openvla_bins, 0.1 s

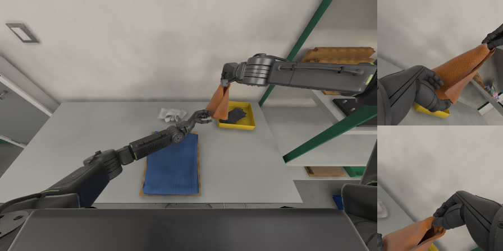R 149 -187 534, -6 27 96, -16 -95 26, 1, tips 12 30 106, 18 43 106, 4 44 107, -10 39 103, -23 40 91. L 107 -44 645, 100 0 1, 0 82 -58, 33, tips 12 -16 105, 18 -63 105, 3 -62 106, -11 -63 103, -23 -65 92. Base. Head 0 54. Camera 861, 0 -58 -82

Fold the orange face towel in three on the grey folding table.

128 128 128 128 128 128 0 128 128 128 128 128 128 128 128 128 128 128 128 128 128 128 131 128 128 128 128 128 106 128 128 128 128 128 128 128 128 128 128 128 128 128 128 128 128 128 128 128 128
